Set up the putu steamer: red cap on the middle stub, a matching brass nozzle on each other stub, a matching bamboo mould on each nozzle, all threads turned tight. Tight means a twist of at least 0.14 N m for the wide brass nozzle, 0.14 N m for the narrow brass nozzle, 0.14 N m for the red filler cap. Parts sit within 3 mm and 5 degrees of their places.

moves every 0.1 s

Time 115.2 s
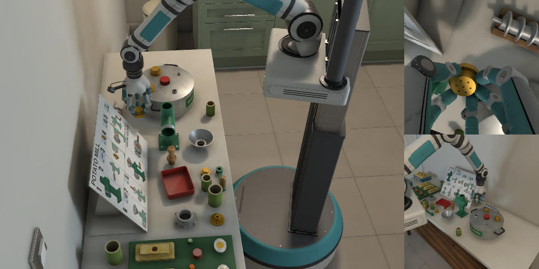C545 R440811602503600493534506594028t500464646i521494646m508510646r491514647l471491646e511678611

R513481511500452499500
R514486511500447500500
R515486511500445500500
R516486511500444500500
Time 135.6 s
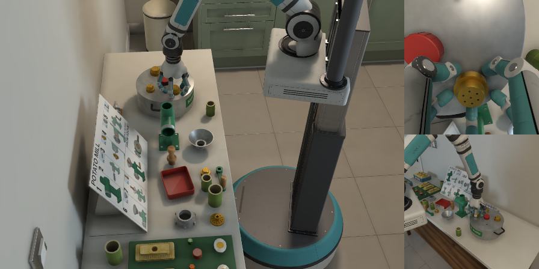C545 R473814631500600500541500409057t500464646i535489647m521529646r479529647l465489646e523663624

R501499501500447500500
R501499500500447500500
R501499500500458500500
R501499501500478500500
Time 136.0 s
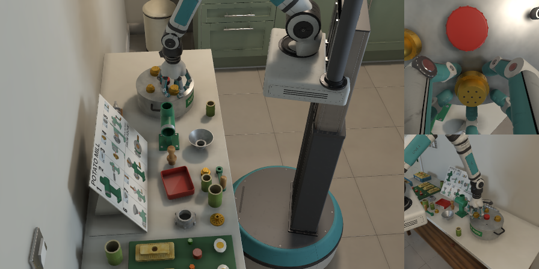C545 R473814631500600500593500463057t500464646i535489647m521529646r479529647l465489646e523663624

hold
hold
hold
R501500500499502501500t500503500i497501500m498498500r502497500l502501500
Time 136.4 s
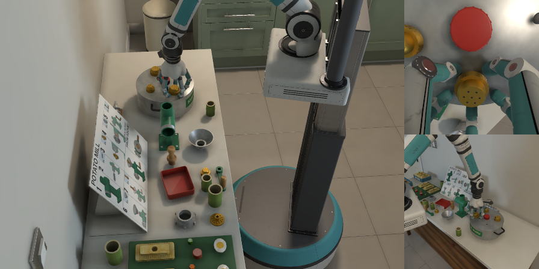C545 R473814631500600500594500465057t500464646i535489647m521529646r479529647l465489646e523663624

R501499500499504501500t500505500i495502500m497496500r503496500l504501500
R501499501500505500500r503496500
R501499501500505500500t500505500i495502500m497496500r503496500l504501500
R501499501500505500500t500504500i495501500m497496500r503496500l504502500
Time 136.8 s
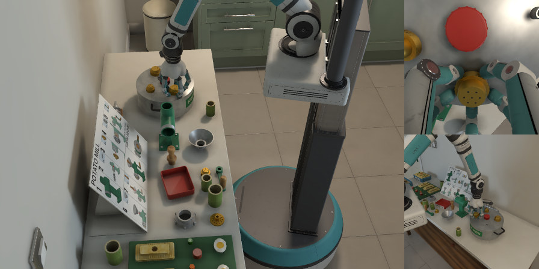C545 R473814631500600500591500458045t500470647i530491647m518525647r482525647l470490646e523663624

R501499501500508500500t500505500i498500500m497496500r503496500l504502500
R501499500500524500500t500499500i500500499m497496500r500499500l504502500
R501500500500542500500m500500499l504501500
R501500501500550500500t500503499i497501499m498498499r502497499l501500500
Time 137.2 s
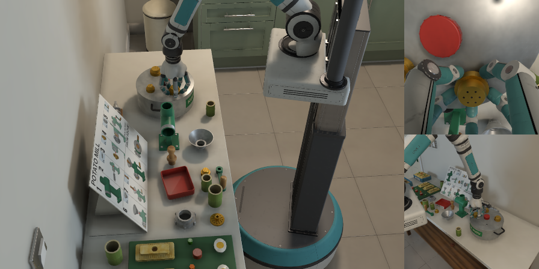C545 R473814631500600500564500423044t500469647i530490647m518524647r483524647l472491647e523663624

R501500501500552500500t500507498i492503498m495495497r505494497l505501498
R501499501499552500500t500510497i488504496m492490496r507490495l509503496
R501499501499552500500
R501499500500552500500l509503496
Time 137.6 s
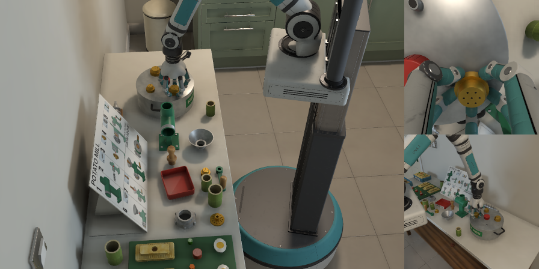C545 R472814631500600499491499400041t500471647i528491647m517523647r483523647l473492646e523663624

R501499500500552500500l509502496
R501499500500552500500r507491496
R502499500500552500500
R502499500500552500500
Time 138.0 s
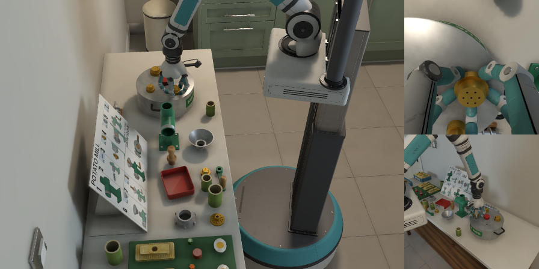C545 R472814631500600500430500429041t500471647i528491646m516523647r483523647l473491646e523663624

R502499500499552500500
R501499500499552500500i491502497l510503496
R501499500500552500500
R502499500500552500500
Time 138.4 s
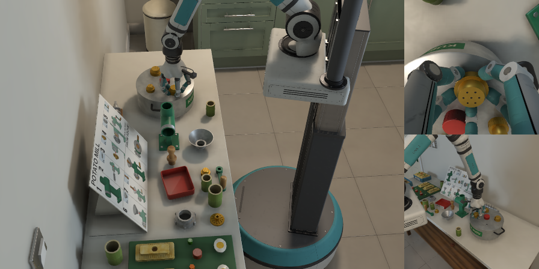C545 R472814631500600500400500509041t500471647i527491647m516523647r483523647l473491646e523663624

R502499500500552500500
R501499500499552500500
R501499500499552500500
R501499500500552500500
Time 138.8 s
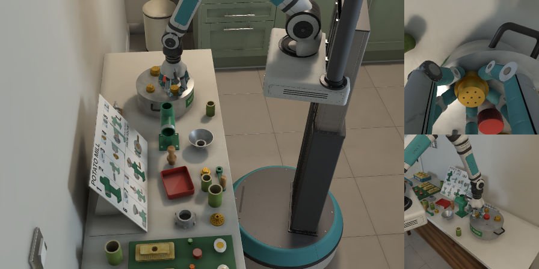C545 R473814631500600500436500576041t500471647i528491647m517523647r483523647l473492646e523663624

R501500499500552500500
R501500499499552500500
R501500500499552500500
R501500500500553500500
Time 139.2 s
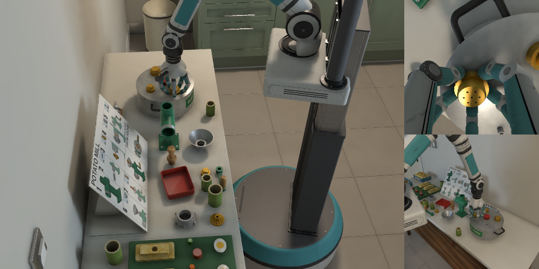C545 R473814631500600500508500600041t500471647i528490647m517522647r484523647l473492646e523663624

R501500499500553500500
R501500500499552500500i490502496m492492495l510502496
R500500500499552500500
R500500500499553500500
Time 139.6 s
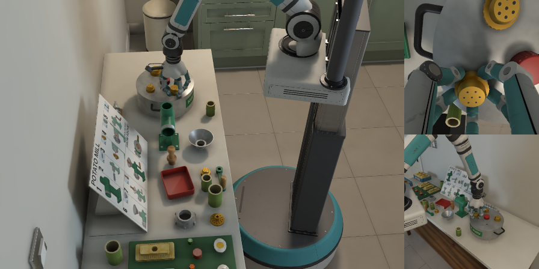C545 R473814631500600500576500565042t500471647i528490647m518523647r484524647l473492646e523663624

R501500500499553500500
R501500500500552500500
R501500500500539500500i491504496m490493495l510501496
R501500500499518500500
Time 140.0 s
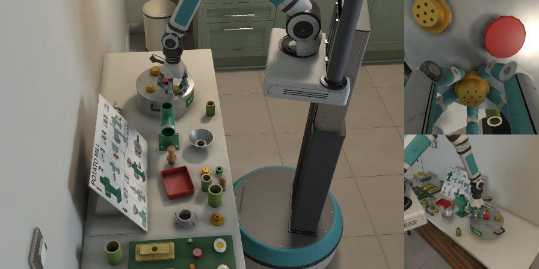C545 R473814631500600500600500507041t500471647i528490647m518523647r485524647l473492646e523663624

hold
hold
R501500501500498501500t500506498i493503498m493495497r503493497l507500497
R501500501500497500500t500502499i498501499m498498499r501498499l502500499
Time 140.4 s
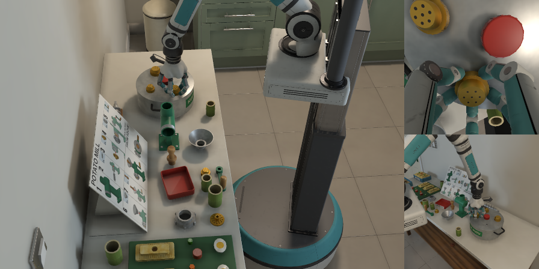C545 R473814631500600500600500508042t500471647i528491647m517523647r484523647l473491646e523663624

R501500500500496500500t500499500i500499500m501500500r500501500l499500500
R501500500500495500500i501499500m501500500
R501500501500491500500t500499500m501500500r500501500l499500500
R501500501500485500500t500499500i501499500m501501500r500502500
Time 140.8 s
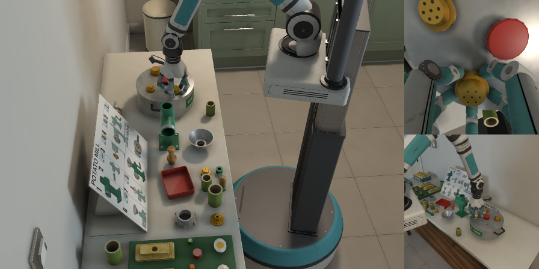C545 R473814631500600500598500519045t500469647i530491647m518524647r483524647l472491647e523663624

R501500501500469501500t500496500i503498500m503503500r499504500l497499500
R501500500500454501500t500492500i507497500m505506500r496507500l494498500
R501500500500447500500m505506500r495507500
R501500501500446500500t500497500i504499500m504506500r495506500
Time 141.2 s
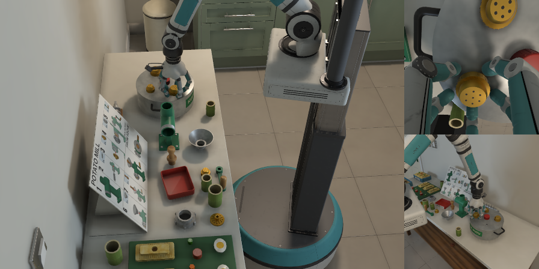C545 R473814630500600500572500569056t500463647i535488647m521529647r480529647l467489647e523663624

R501500501500447500500r496504500
R501500501500447500500t500501500
R501500501500447500500m500499500r499500500l499500500
R501500501500447500500t500501499m500497500r501498500l499500500
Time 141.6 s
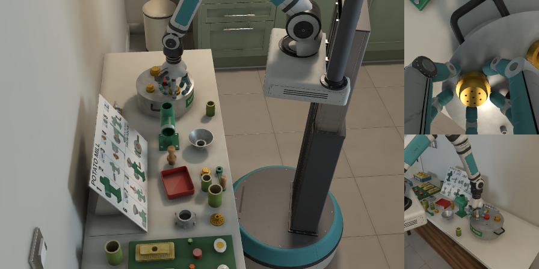C545 R473814631500600500491500600060t500463647i536488647m520531646r476532647l466489647e523663624

R499500501500446500500i499500500r502497500
R500500501500446500500m501499500
R502500501500447500500i499500500m500499500
R502500501500447500500
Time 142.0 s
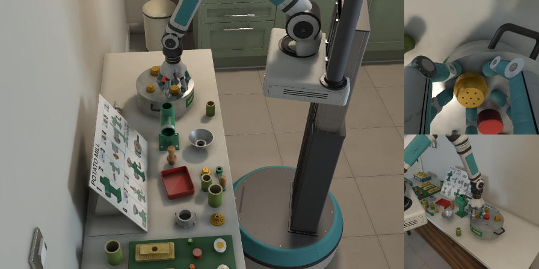C545 R472814631500600500422500563057t500464646i535489647m522530647r478530647l466489646e523663624

R502500501500447500500i499499500
R501500501500447500500
R500500501500447500500
R501500501500460500500
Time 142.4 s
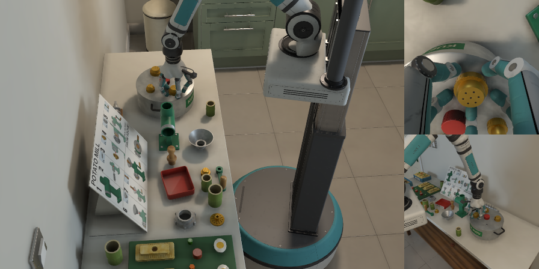C545 R472815631500600500400500490057t500464646i534489646m522529646r478529646l466488646e522663624

R502500501500482500500
R501500500500496500500
R501500500
Rt500499500
R501500501500502500500t500503500i497501500m498497500r502498500l503501500
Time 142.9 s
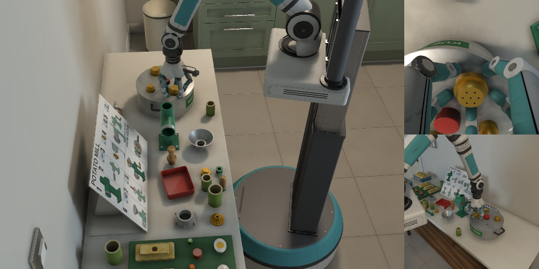C545 R472815631500600500402500481057t500464646i534489646m522529646r478529646l466488646e522663624

R501500501500503500500i496502500m497496500r503497500l504502500
R501500501500505500500t500504500i496502500r503496500
R501500501500505500500t500504500i496502500m497496500r503496500l504502500
R501500501500505500500i496502500m497496500r503496500l504501500
